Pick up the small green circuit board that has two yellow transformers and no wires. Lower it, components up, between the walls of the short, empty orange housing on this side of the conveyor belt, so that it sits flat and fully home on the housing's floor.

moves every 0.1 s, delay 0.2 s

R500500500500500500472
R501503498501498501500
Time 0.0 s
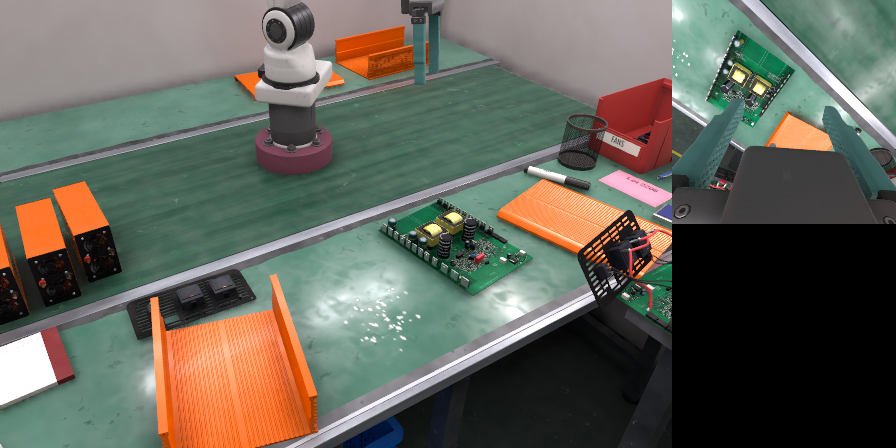C535 R544590494507598484539512591080

R502508495502495503500
R505515491503490505500
R508522486504486508500
R510527481504482510500
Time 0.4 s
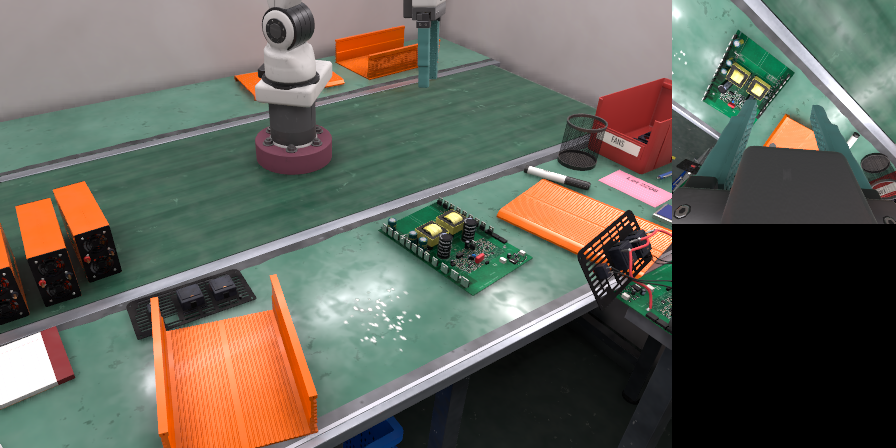C535 R545593492504599487531511594052

R513530478503479512500
R514531476503478513500
R514531475502478513500
R513533474501477513500
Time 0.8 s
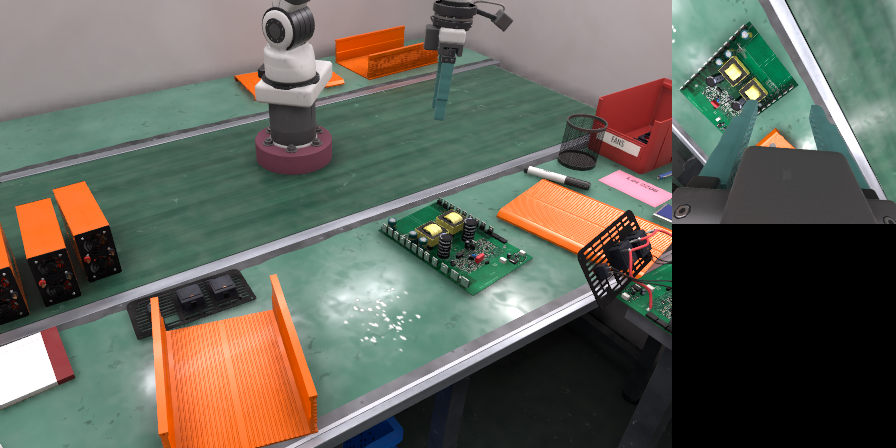C535 R550606483489599492501508600052

R511533474499477513500
R509534474498477513500
R506535475497477513500
R502533477496479512500
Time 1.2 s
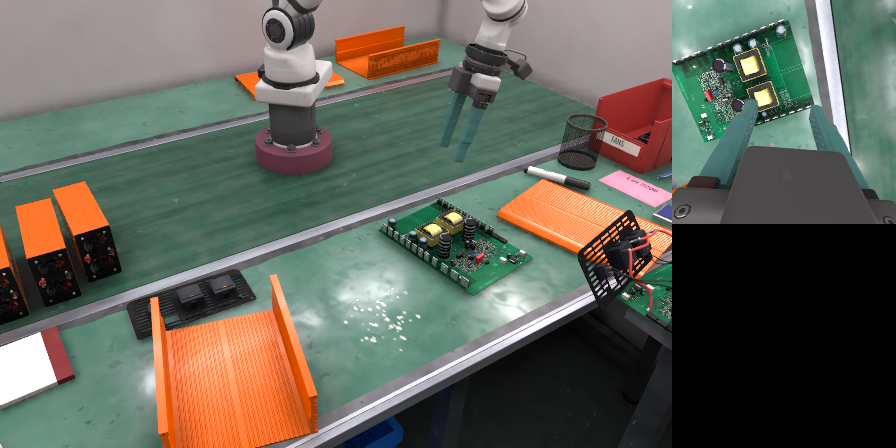C535 R555620472472595487467503594052

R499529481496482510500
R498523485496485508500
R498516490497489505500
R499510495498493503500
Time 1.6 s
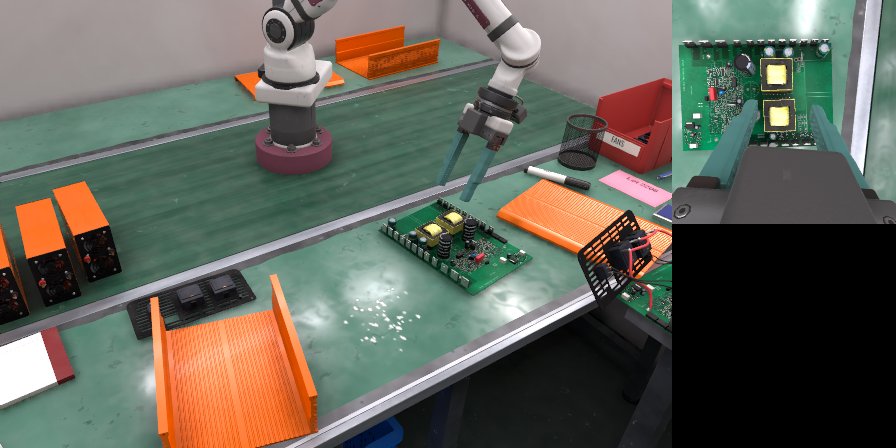C535 R555633464462589474443500582052

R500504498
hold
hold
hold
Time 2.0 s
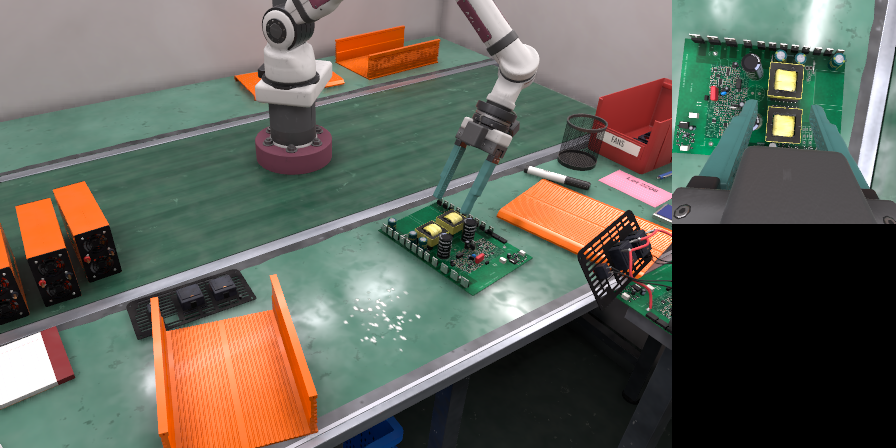C535 R554636463462587470438499578052

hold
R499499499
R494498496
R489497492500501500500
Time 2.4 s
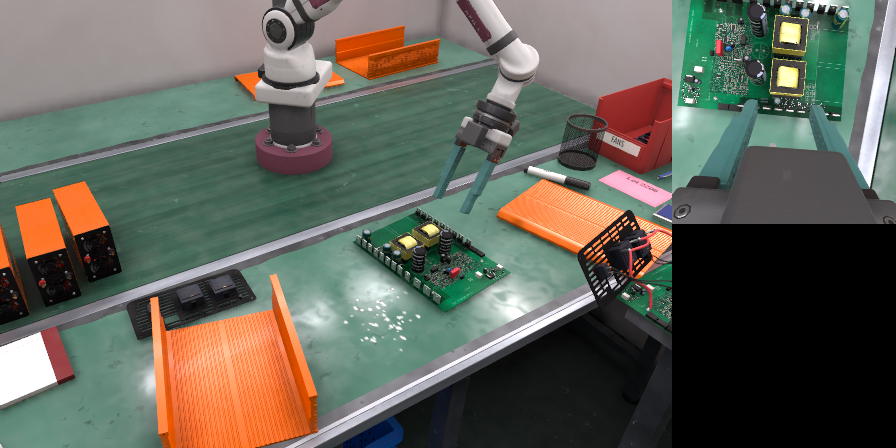C535 R554635463462588470438499578052

R482498486
R477499483500501499500
R480501486
R487503490
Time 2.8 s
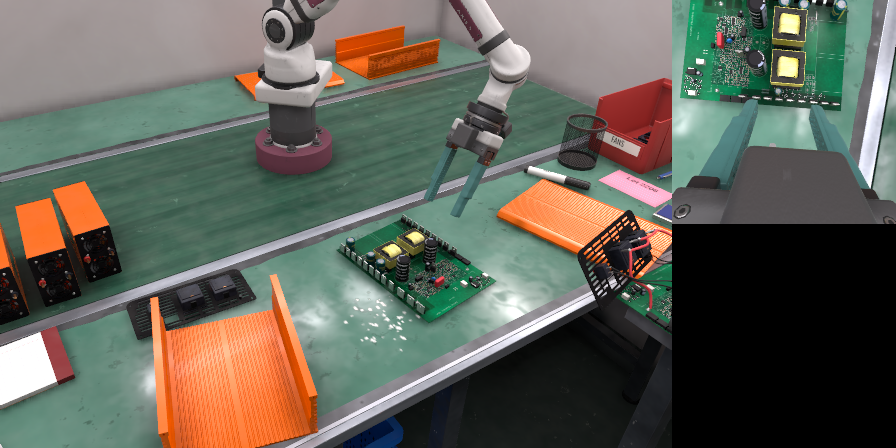C535 R547635457462588471439500579052

R494502495
hold
R500500500
hold
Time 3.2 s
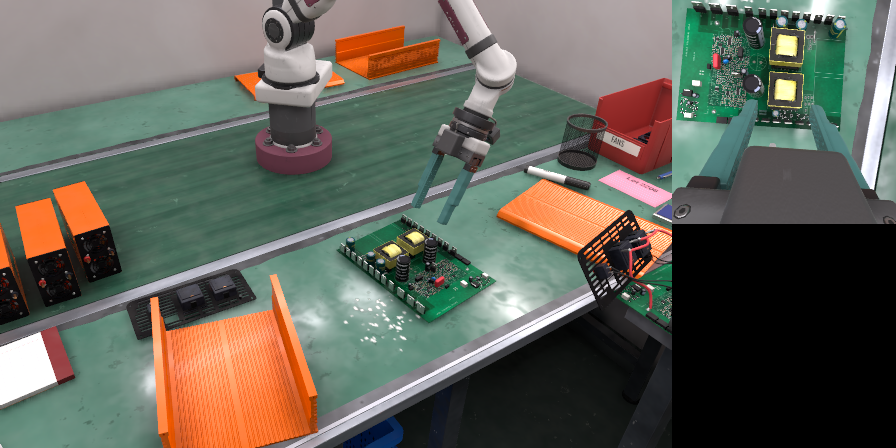C535 R543635455462588471439500579052

R499500499
R493497495
R486495489
R481500485500500501500
R479508483
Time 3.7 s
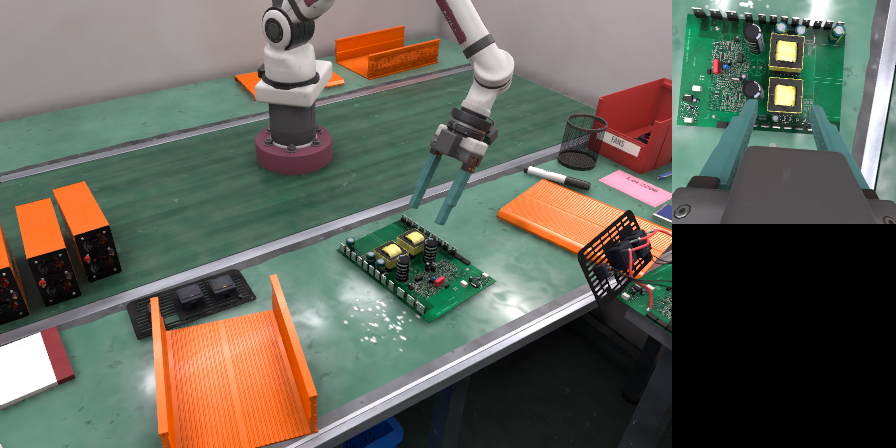C535 R540634452462588471439500579052

R482514486
R488516491
R492514495
R495512496
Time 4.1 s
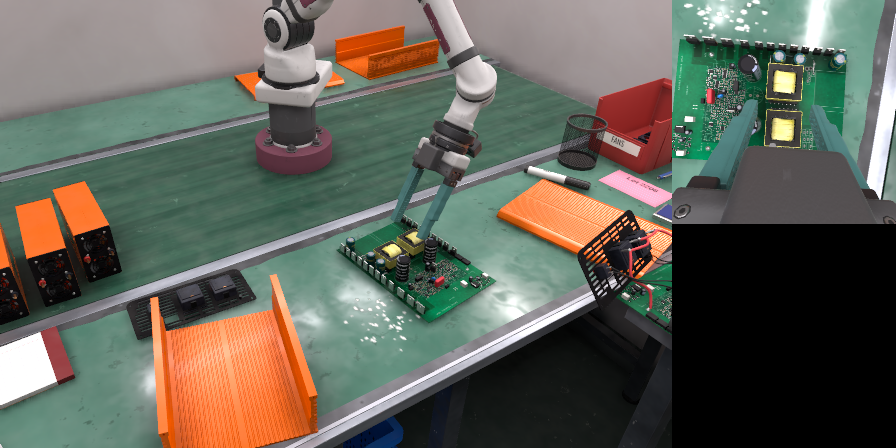C535 R533640446462588471439499579052

R495511496
R496510496
R496510497
R496510497
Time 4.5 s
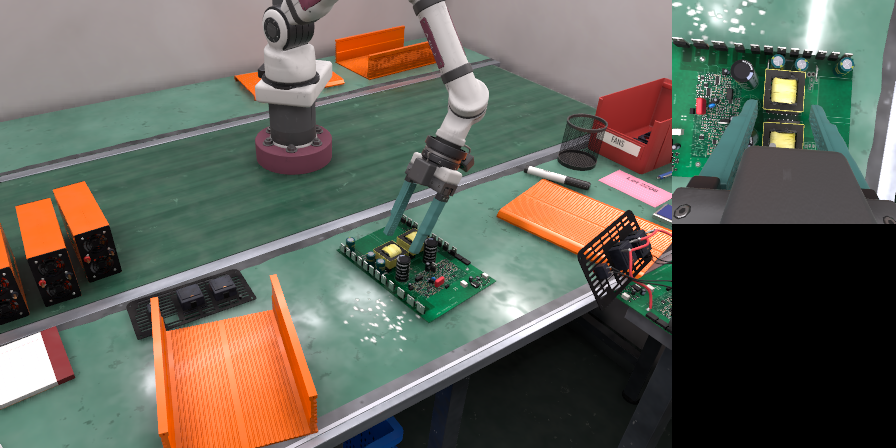C535 R531644445461588471439499579052

R496509497
R496508497
hold
hold
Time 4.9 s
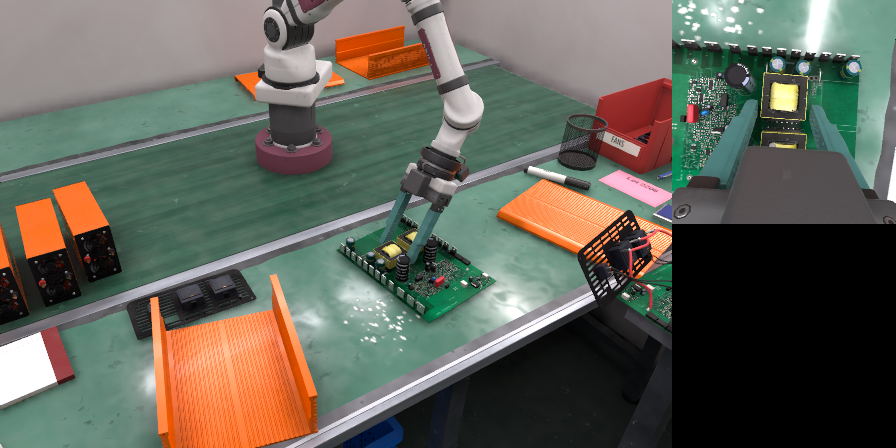C535 R529648443461588471439500579052

hold
R500500500500500500460
R500500500500500500460
R500500500500500500460
R500500500500500500460
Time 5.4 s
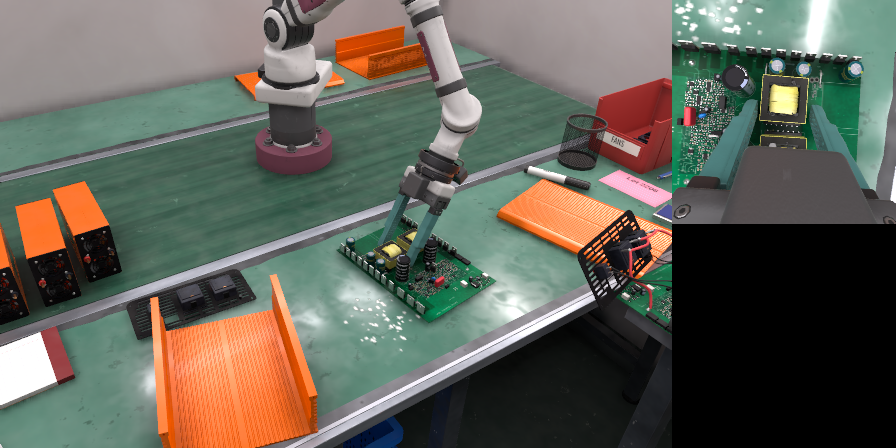C535 R529649443462588471439500579048

R500500500500500500490
R500500500500500500490
R500497500500500500490
R500492500
R500483500
R501474500
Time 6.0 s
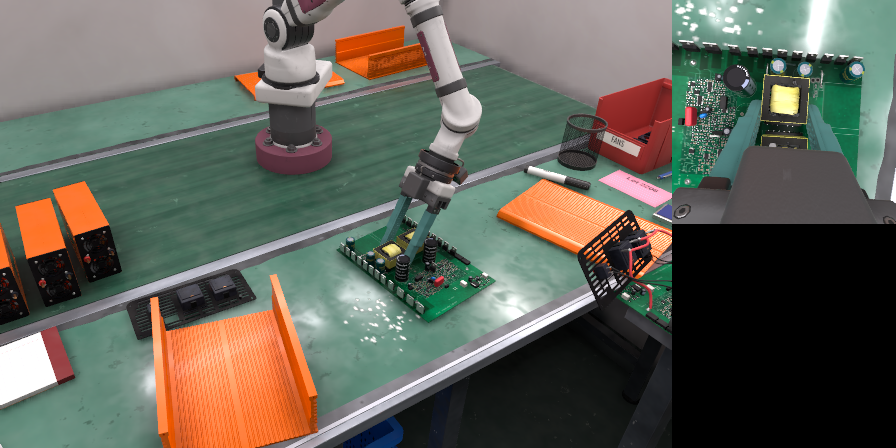C535 R529648443461588471439499579043

R501469500
R501473500
R500482499
R500491499
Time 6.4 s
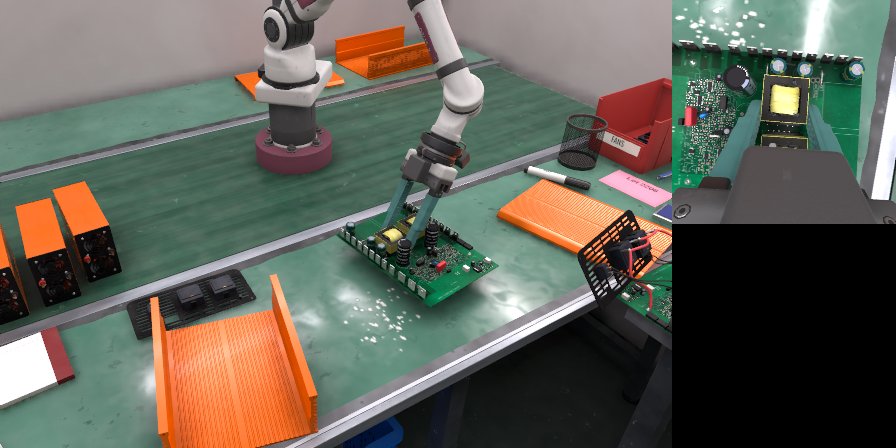C535 R529638444462588471439499579043

hold
R501499500
hold
hold
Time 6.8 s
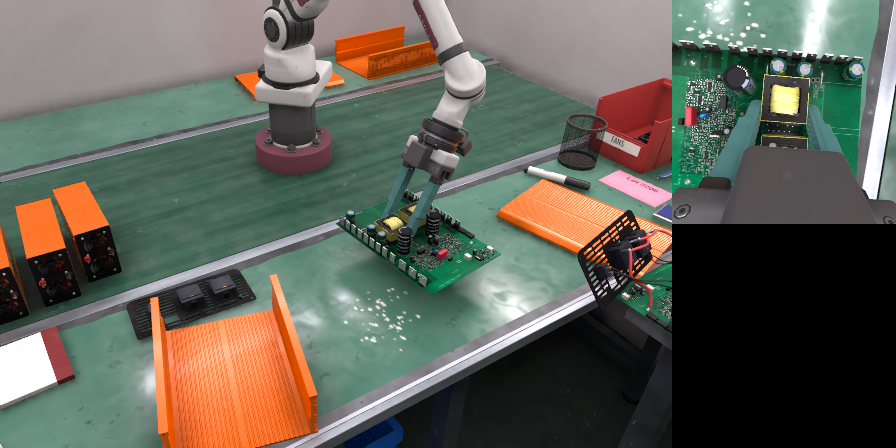C535 R529635443461588471439499579043

R494493494499501500500
R485487487499502500500
R475482479500504500500
R468480472500506500500
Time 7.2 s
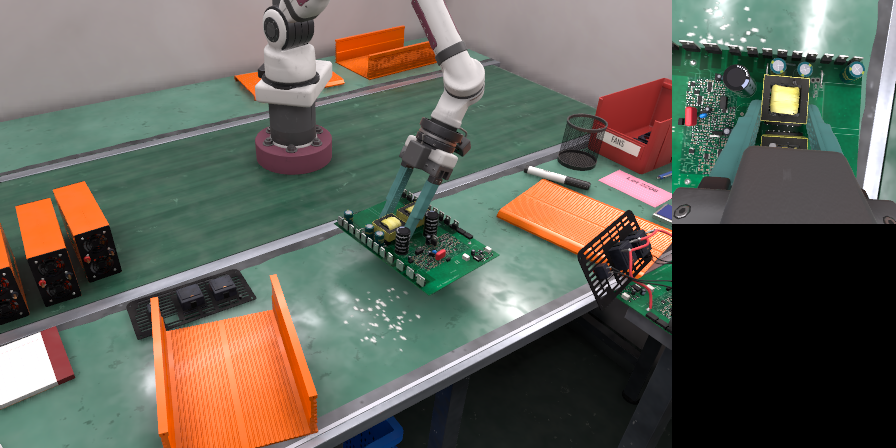C535 R526633441461587471440500580043

R463481468499506500500
R461483465498506500500
R460485465499506500500
R460487465499507500500
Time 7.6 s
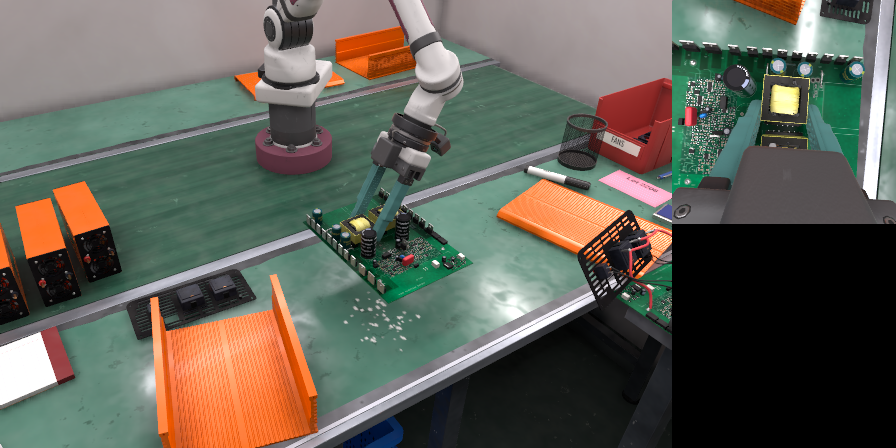C535 R510625428459588475447500585043

R460490464499507500500
R459492463499506500500
R459495463499505500500
R460497464498506500500
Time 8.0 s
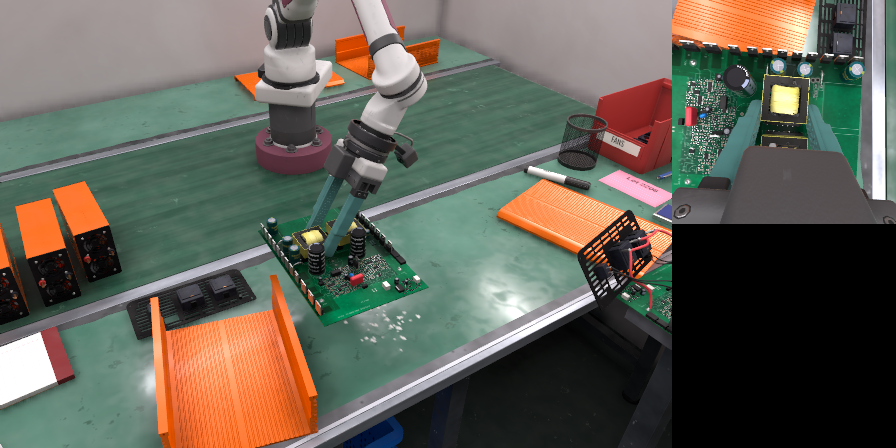C535 R495622414457588479455499590043

R460499464498506501500
R462501466499505501500
R466503469499505500500
R471505473498504500500
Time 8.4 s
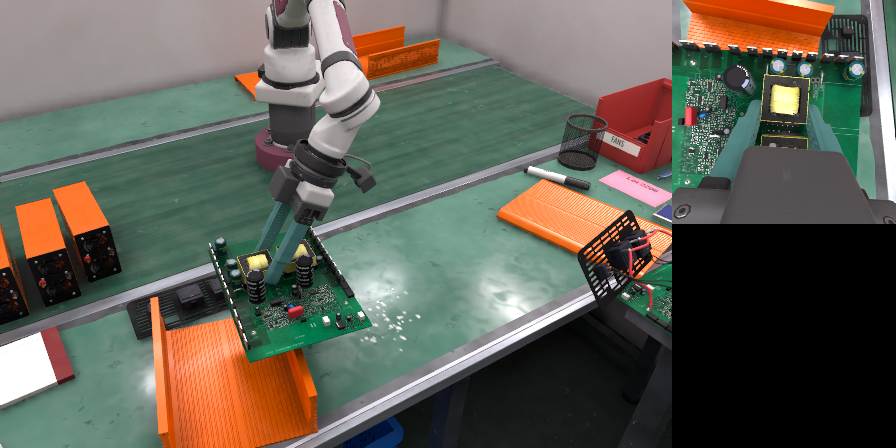C535 R475622398455588484464499593043

R477505477498503500500
R482505482499503500500
R487505487
R492504491499501501500
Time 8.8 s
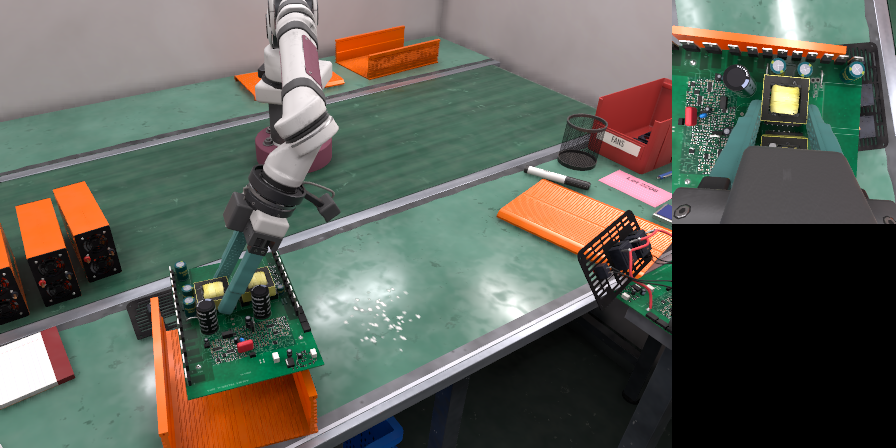C535 R465624388455588486470500595043

R496501495
hold
hold
hold
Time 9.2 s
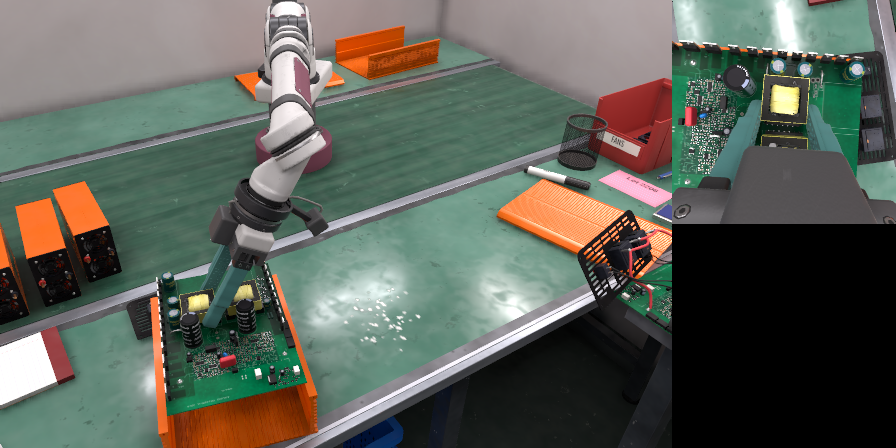C535 R462626386454587486471500596043

R501501499
R500504499
R500507499500500499500
R500509499
R500510499
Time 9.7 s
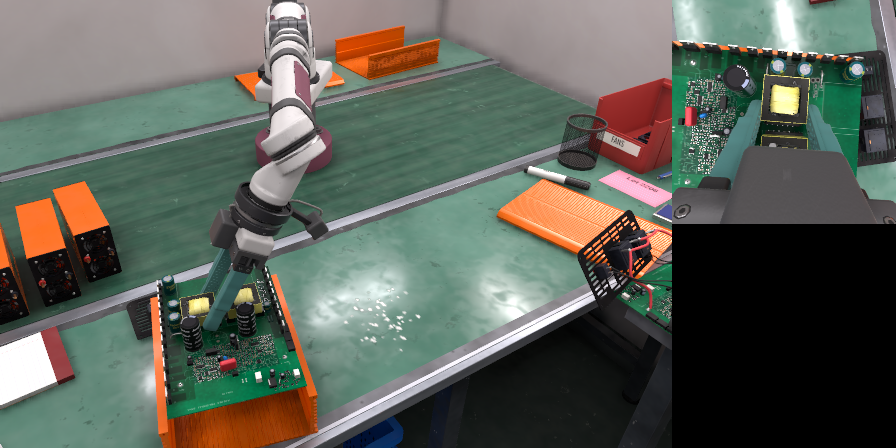C535 R462628386454588486471500596043

R500510500
R501510500
R501510499
R501510499
